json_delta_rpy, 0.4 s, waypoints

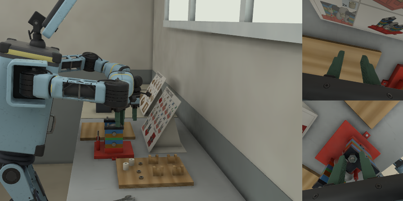R 398 -92 163, 0 -1 -100, -67 -74 1, 29. L 546 226 100, 1 0 -100, -14 -99 0, 35. Base. Camera 70 -1742 648, 27 94 -22, 96 -27 3

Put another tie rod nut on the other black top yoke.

{"right": {"position": {"x": 7.6, "y": -19.0, "z": 33.3}, "rotation": {"roll": 0.0, "pitch": 0.2, "yaw": 14.3}, "grip": 0.23}, "left": {"position": {"x": 0.2, "y": 0.1, "z": 0.2}}, "base": {"forward": 0.0, "left": 0.1, "turn_left": 0.0}}
